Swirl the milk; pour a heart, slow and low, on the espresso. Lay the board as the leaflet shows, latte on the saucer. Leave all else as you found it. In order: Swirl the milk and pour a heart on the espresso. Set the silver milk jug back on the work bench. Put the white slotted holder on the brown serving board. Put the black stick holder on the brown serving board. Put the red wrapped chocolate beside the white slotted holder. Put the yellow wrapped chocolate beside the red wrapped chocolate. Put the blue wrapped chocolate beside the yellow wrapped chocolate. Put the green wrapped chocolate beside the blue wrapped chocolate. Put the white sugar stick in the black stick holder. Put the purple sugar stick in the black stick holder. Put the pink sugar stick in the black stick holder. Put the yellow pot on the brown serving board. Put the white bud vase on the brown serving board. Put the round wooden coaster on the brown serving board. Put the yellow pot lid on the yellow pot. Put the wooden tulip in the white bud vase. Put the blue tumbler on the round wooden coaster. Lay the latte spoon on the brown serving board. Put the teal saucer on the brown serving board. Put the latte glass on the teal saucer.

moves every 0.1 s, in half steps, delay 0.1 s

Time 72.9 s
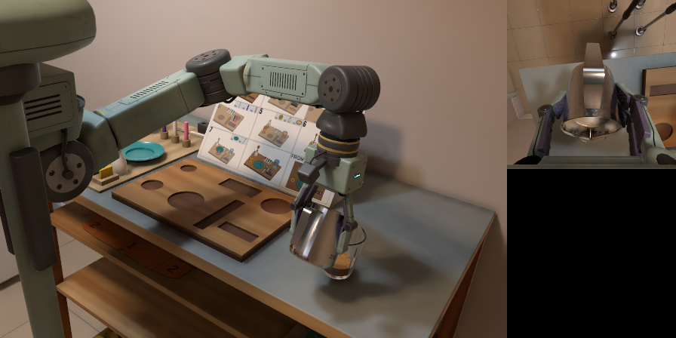C525 R533604416494600493426500567073e482559490

hold
hold
R501496502491498509500
R504496503480498518500
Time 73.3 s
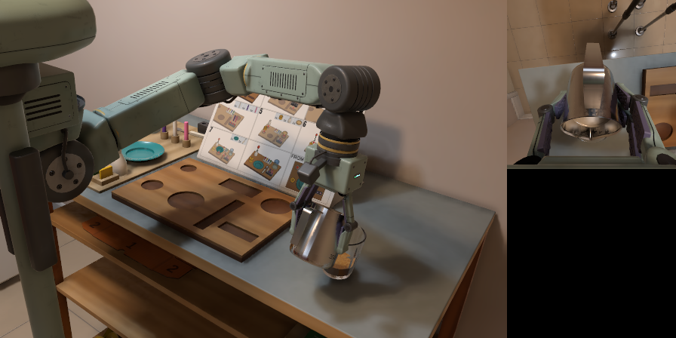C525 R533604416494600493426500567073e482559490

R504500503474500523500
R501504502474500523500
R500504500474500523500
R500500500476500522500
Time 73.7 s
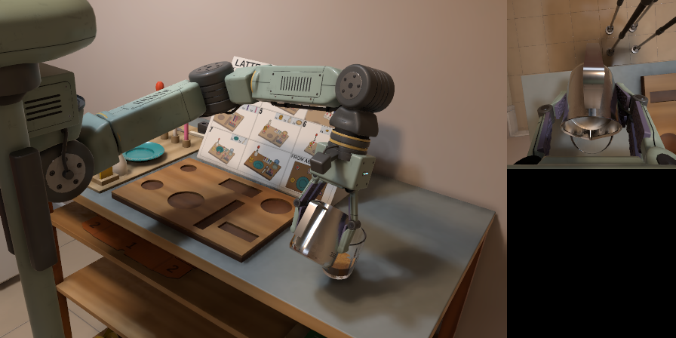C525 R534604417480595478426500567073e483567492

R501498502480500518500
R501498502488500511500
R500498500494500506500
hold
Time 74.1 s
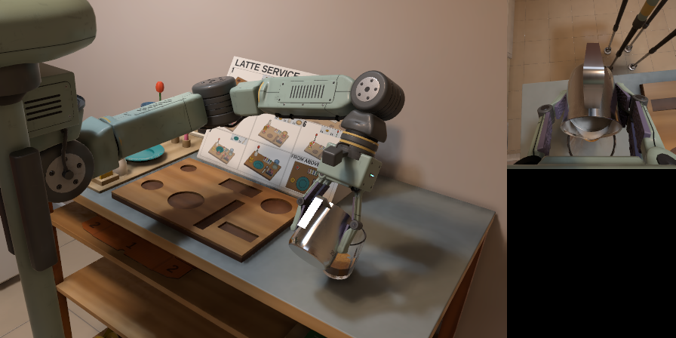C525 R534605417468588465426500567073e484573492

R500498500498500501500
hold
R500498500498500501500
R500496500499500503500
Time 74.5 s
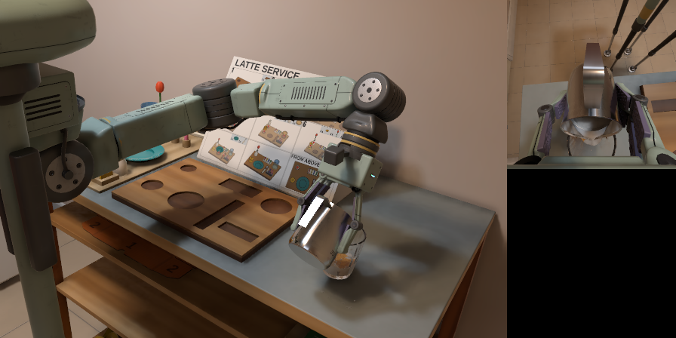C525 R534604417467587463426500567073e484574492

R500496500497500504500
hold
hold
R501498502498500501500
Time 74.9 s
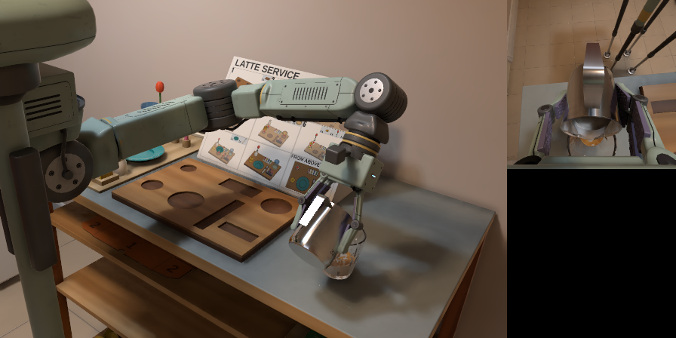C525 R534604417466586462426500567073e485574492

R501498502496500502500
hold
R500496500
R500496500499500503500
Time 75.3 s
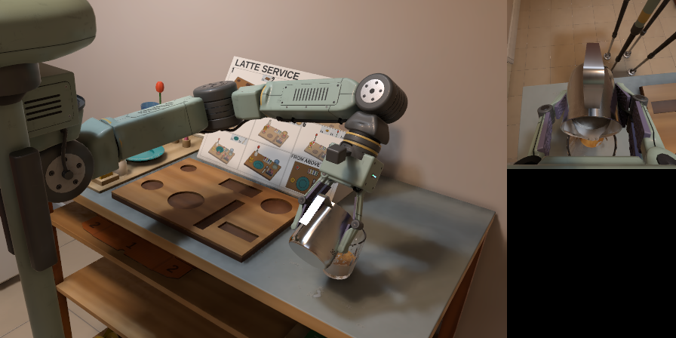C525 R534604417465585461426500567073e485575492

hold
R500498500496500502500
hold
R500498500498500501500
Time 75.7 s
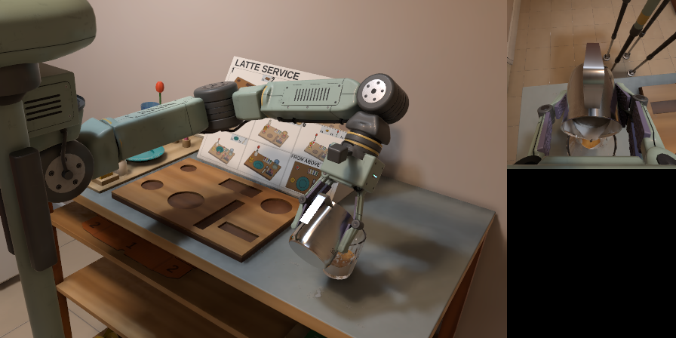C525 R534604417464584460426500567073e485576492

R500498500499500503500
hold
R501498502498500501500
R501498502496500502500
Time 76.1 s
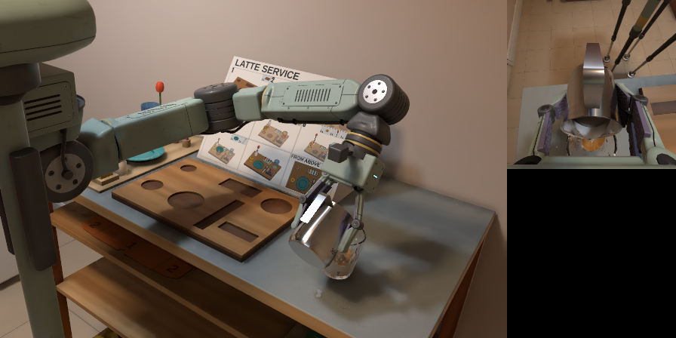C525 R534604417463583459426499567073e485576491

hold
R500496500
R500496500498500501500
hold
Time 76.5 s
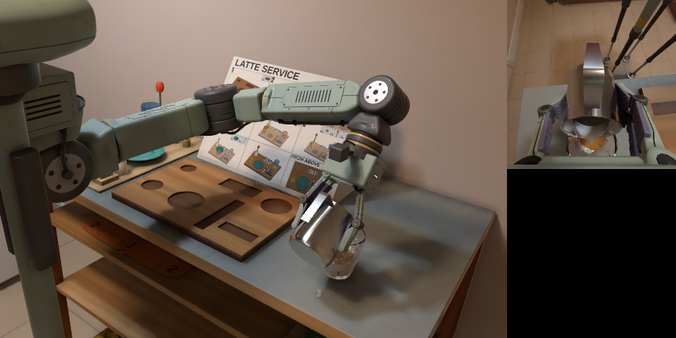C525 R534604417462583458426500567073e485577492

R500498500496500502500
R500498500
R500498500499500503500
R500498500499500503500
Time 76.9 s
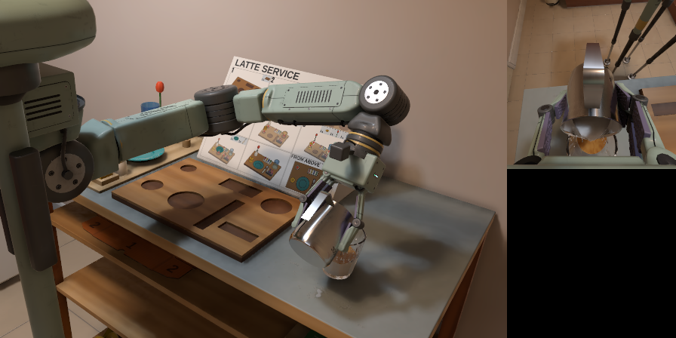C525 R534604417461582457426500567073e485577492

hold
R501498502496500502500e498490501
Re496482502
hold
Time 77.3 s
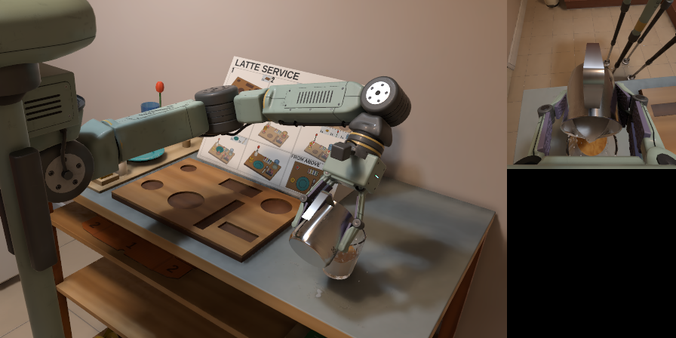C525 R534604417460580456426500567073e485577491

R500496500498500501500
hold
R500498500497500504500
R500498500
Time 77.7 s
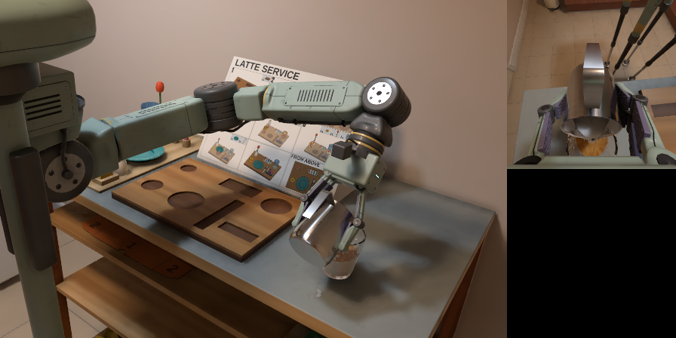C525 R534604417459580455426500567073e485575492

hold
R501498502498500501500
hold
R500496500496500502500
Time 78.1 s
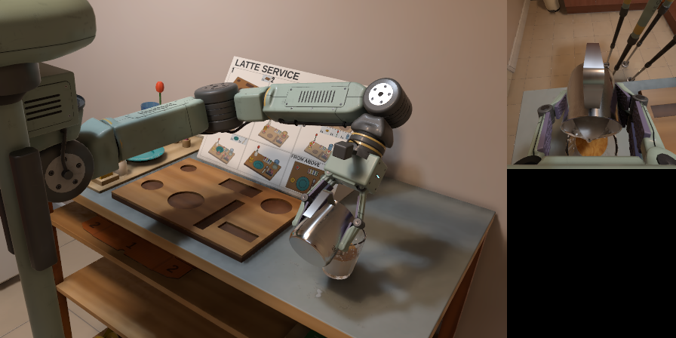C525 R535604417458579454426499567073e485576491

R500496500
R500498500498500501500
R500500500498500501500
hold
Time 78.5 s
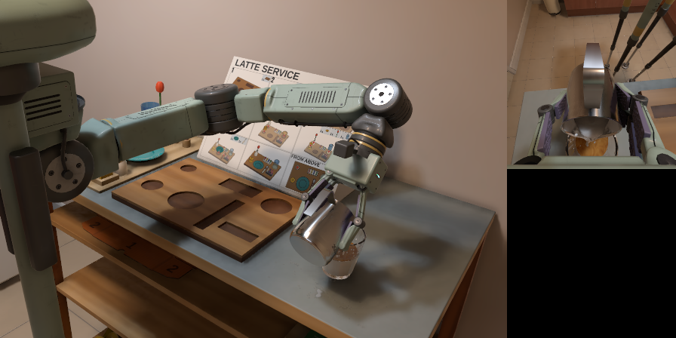C525 R535603417458577453426500567073e485577491

R501498502499500503500
R501496502497500504500
hold
R500498500498500501500
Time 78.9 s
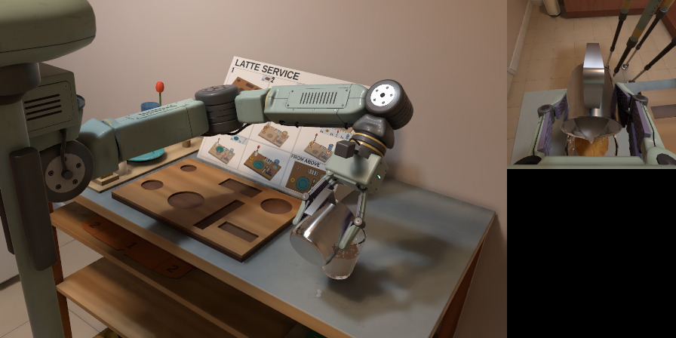C525 R535603417456576452426499567073e485577491

R500498500498500501500
hold
R501498502498500501500
R500498500496500502500
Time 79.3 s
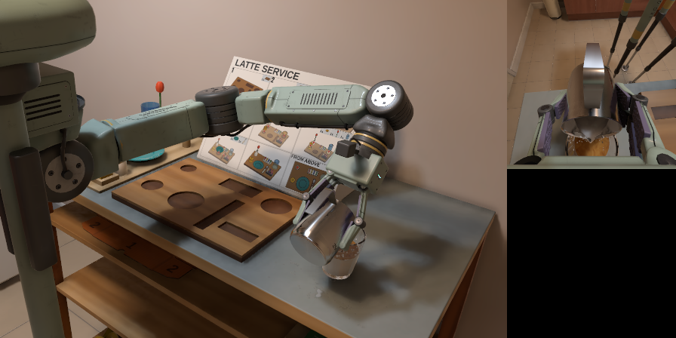C525 R535603417456575451426500567073e485578491

R500498500
R500498500499500503500
R501498502499500503500
hold
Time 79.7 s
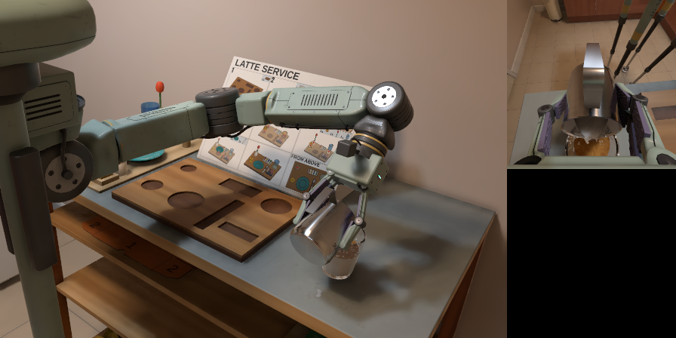C525 R535603418455574450426500567073e486578491

R500498500498500501500
R500496500496500502500
Re498496501
hold
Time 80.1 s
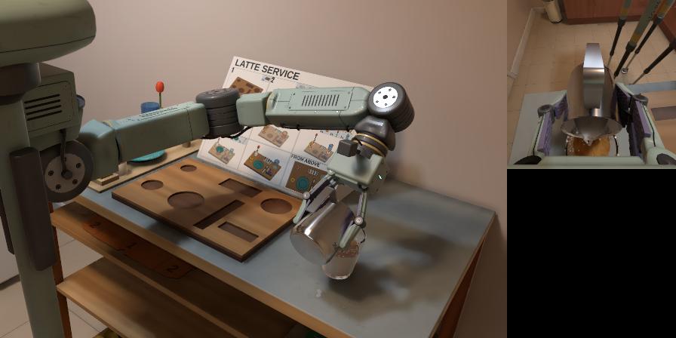C525 R535603418454573449426500567073e486579491

R501498502498500501500
hold
R500500500497500504500
R500498500
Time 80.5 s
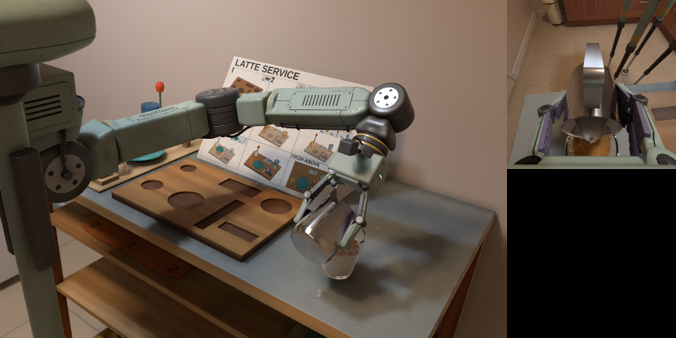C525 R535603418454572448426500567073e486578491

hold
R500498500498500501500
R500498500
R501498502498500501500
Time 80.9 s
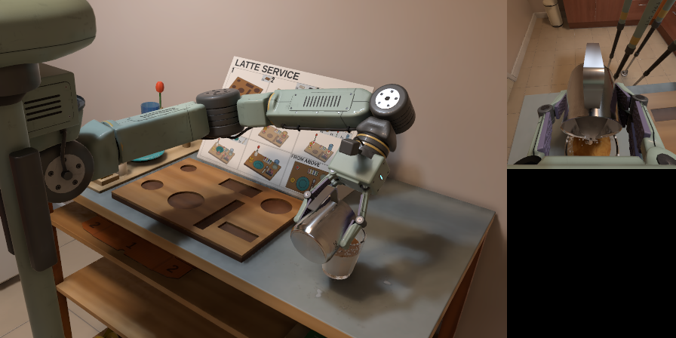C525 R535603418452571448426500567073e486579491

R501498502498500501500
hold
R500498500499500503500
hold
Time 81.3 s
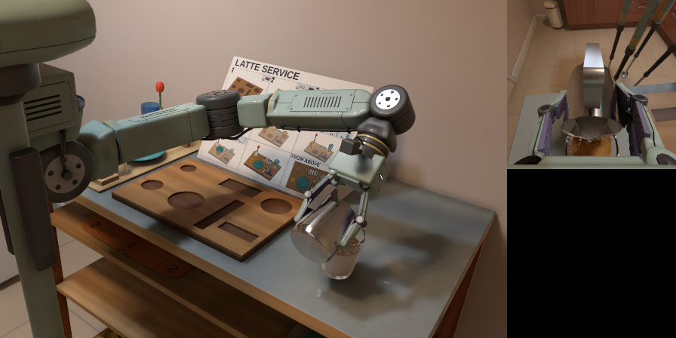C525 R535603418452570447426500567073e486579491

hold
hold
R500500500498500501500
hold
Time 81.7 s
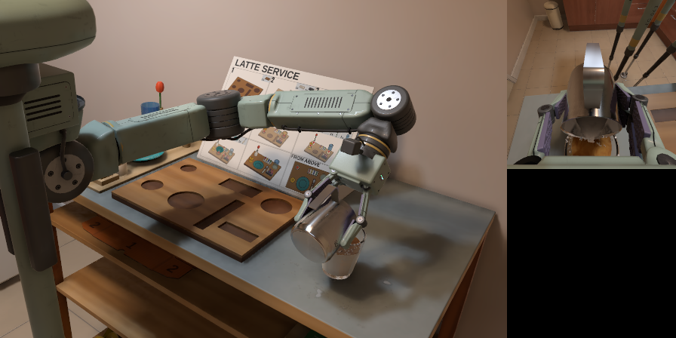C525 R535603418451569447426499567073e486579491

R500500500496500502500
R500498500
hold
R500498500498500501500
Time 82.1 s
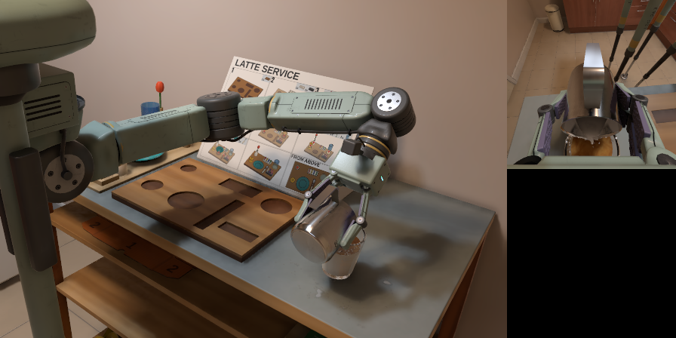C525 R535603418451568446426500567073e486580491

hold
R501498502496500502500
hold
hold
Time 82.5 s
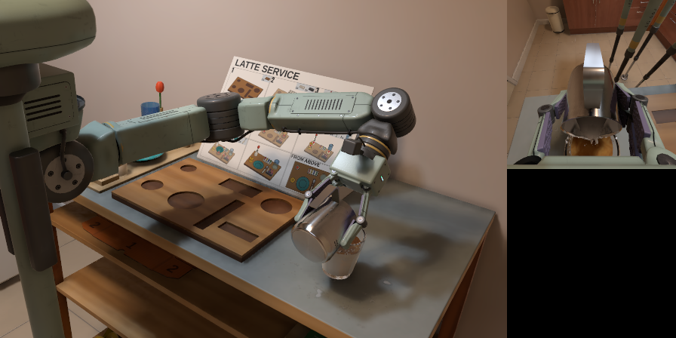C525 R535603418450567445426500567073e486581491

R500498500499500503500
hold
R501498502498500501500
R501498502496500502500
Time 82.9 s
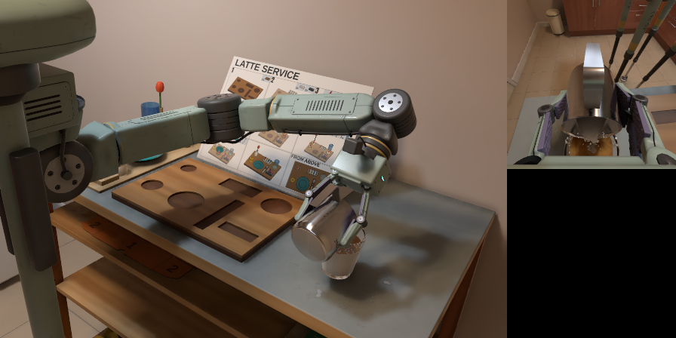C525 R535602418449566444426499567073e487581490

hold
hold
R500498500498500501500
hold
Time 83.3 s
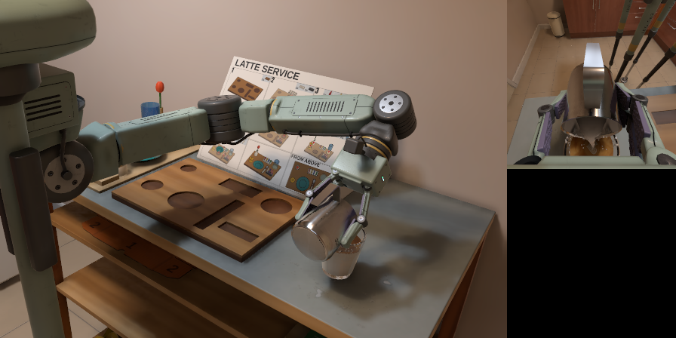C525 R535602418449564443426500567073e487582490

R500498500496500502500
hold
R500498500499500503500
R501500502499500503500
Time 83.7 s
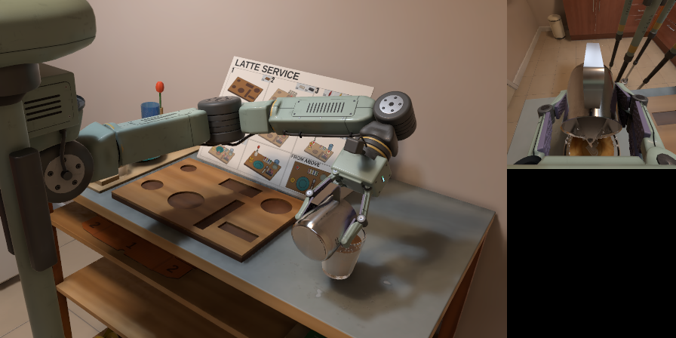C525 R535602418448563442426500567073e487583490

hold
R501498502498500501500
R500498500498500501500
R500498500496500502500
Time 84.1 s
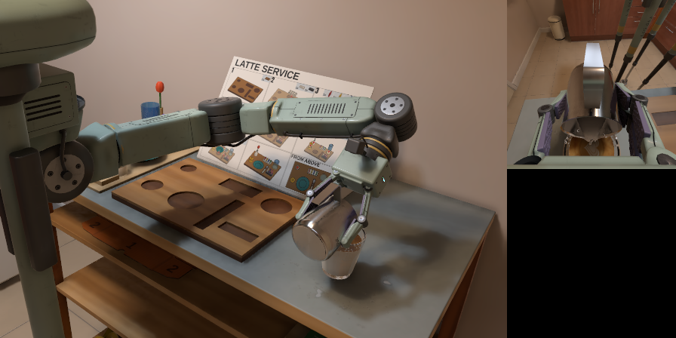C525 R536602419447562442426500567073e487583490

hold
R501498502
R501498502499500503500
hold
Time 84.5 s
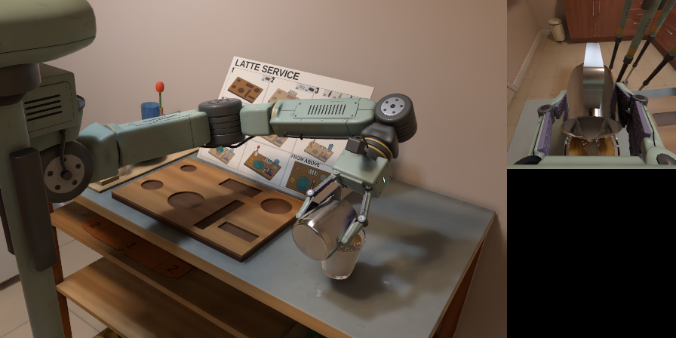C525 R536602419447561441426500567072e487584490

R500498500496500502500
R500498500
R501498502498500501500
hold
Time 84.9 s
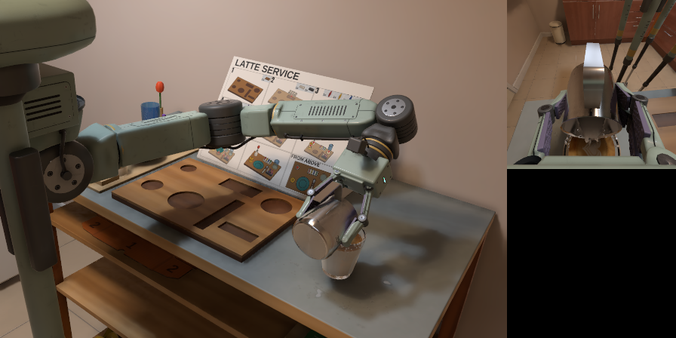C525 R536602419446559440426500567072e487584490

R498500496511500491500
R494502494522500481500
R492500493527500474500
R494500494527500474500
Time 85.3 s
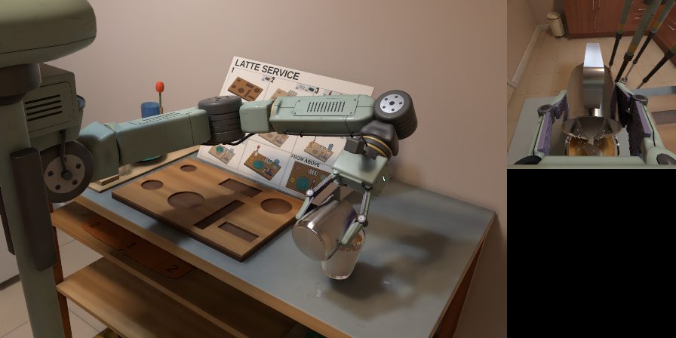C525 R535602418450567445426499567072e487581490

R496502493529500475500
R495502496526500477500
R496500497516500484500
hold
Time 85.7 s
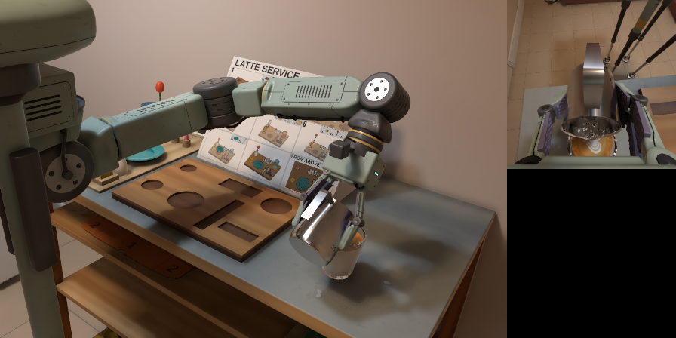C525 R534603417464584460426500567072e484572492

hold
hold
R497502495511500491500e496472497
R492506490523500480500
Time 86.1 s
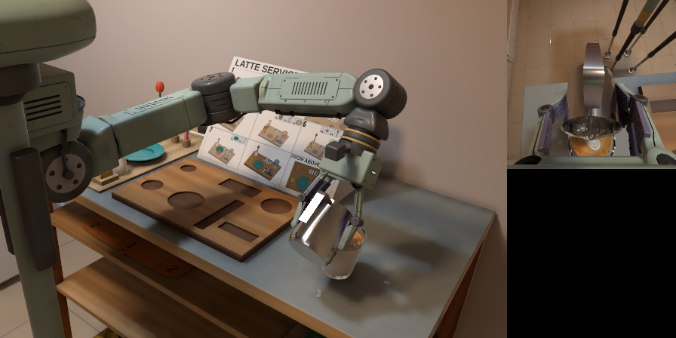C525 R534603417466586462426500567072e484571492

R490506490529500475500
R493502492526500477500
R502476504518500483500
R512448518512500489500
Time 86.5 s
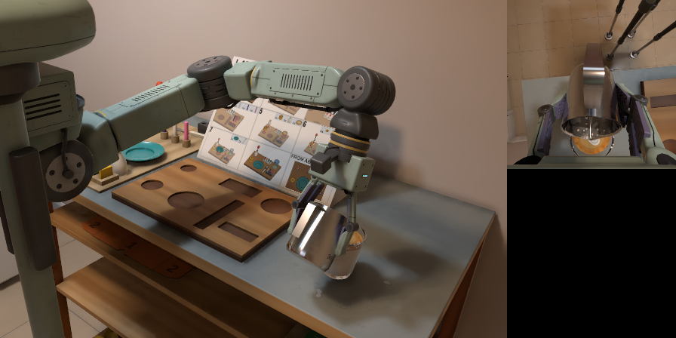C525 R533604415480596479426500567072e482562491

R532440546510502490500
R549448569515502485500
R563468584520502482500
R565484590524504478500
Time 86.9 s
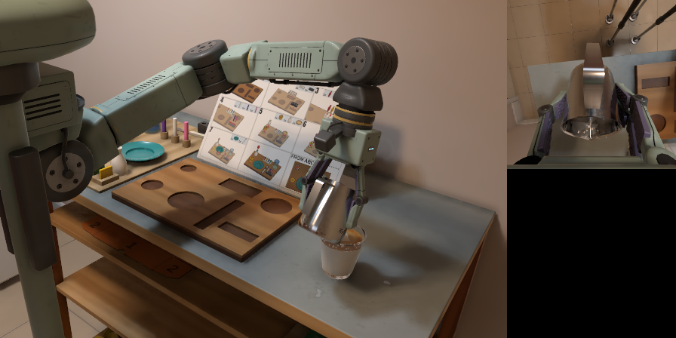C525 R538594423489599488426500568072e480554490

R567502593526504477500
R566516591527504474500
R566528591527504474500
R564536588527504474500
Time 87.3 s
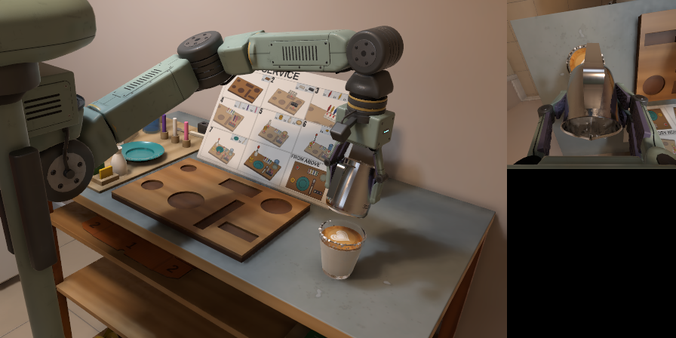C525 R552593442505600505428500569072e477551491

R559548582525504475500
R555558575523504476500
R548570567520504478500
R542576555515502482500
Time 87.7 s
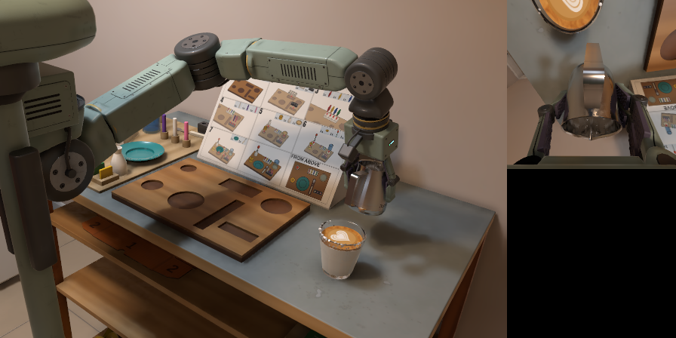C525 R565603459523595523430500571072e475553494

R528572537509502488500
R516556521
R505538509
R501526502502500499500
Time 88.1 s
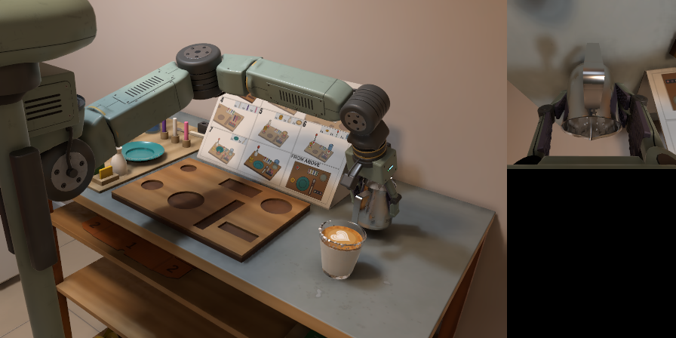C525 R571617468531590529431500572072e475559497

R499516498
R499514498
R500510500
hold
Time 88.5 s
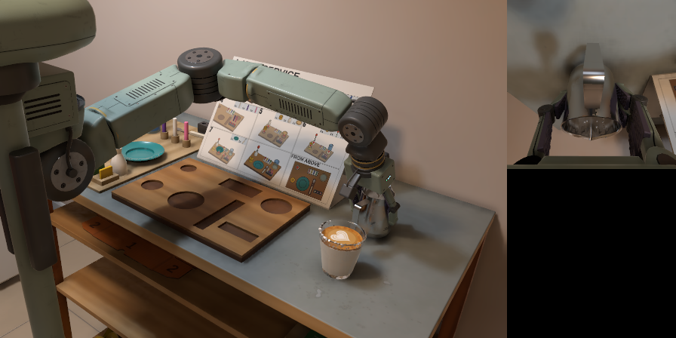C525 R571621468531590530431500572072e475561497

hold
R500504500500500500519
hold
hold
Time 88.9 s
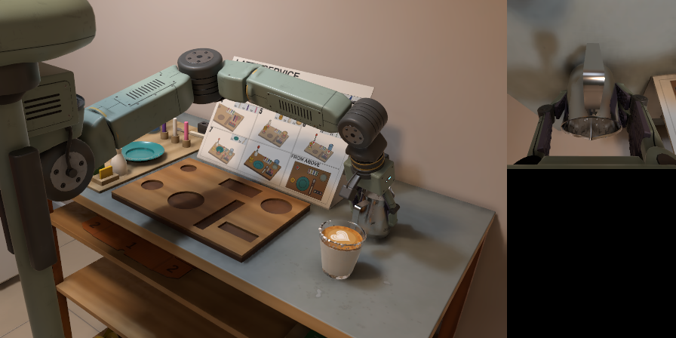C525 R571622468531590530431500572074e475561497

hold
hold
hold
R500492500
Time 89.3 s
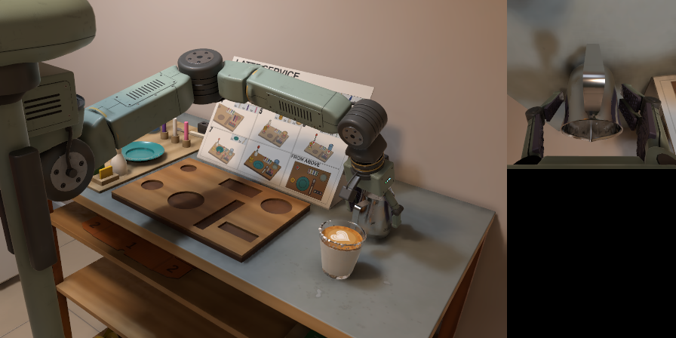C525 R571622468532590530431500572092e475561497

R500480500
R500460500
R500440500
R500426500
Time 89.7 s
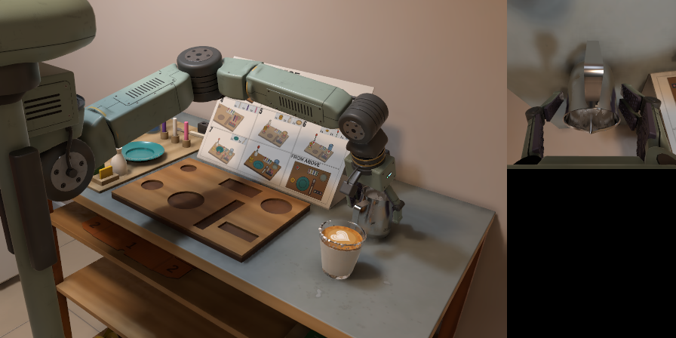C525 R571618468532590530431500572092e475559497

R500426500
R482434512e483484507
R451454532498500501500e459506537
R419472556496496502500e431508557
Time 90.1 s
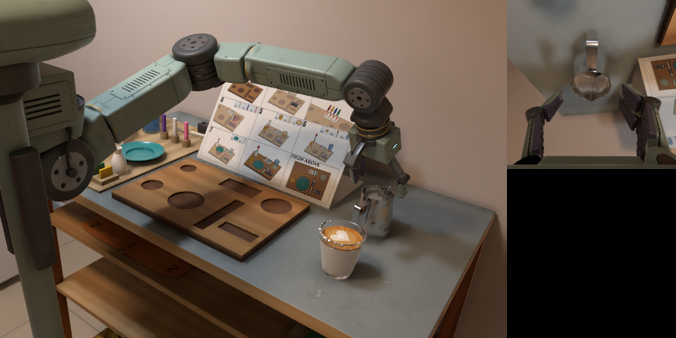C525 R570603468532590530431500572092e473554496

R401486569497494504500e410500561
R392494573496492505500
R391500572494490506500
R390502574495488507470
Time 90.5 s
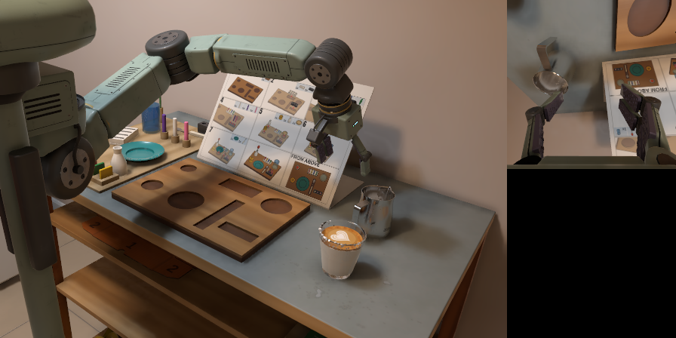C525 R551599481529591529429501570092e455554509

R386504575493486508500
R386506575491486509500
R388508574491486509500
R389508573491484509500e393524518
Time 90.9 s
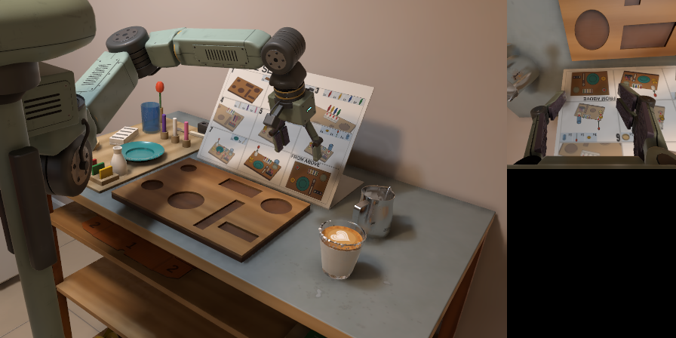C525 R528599497523594527423501563080e432555517

R386508575490484508500e391526510
R389508573490484508500
R389510575490484508500
R388512574489484509500
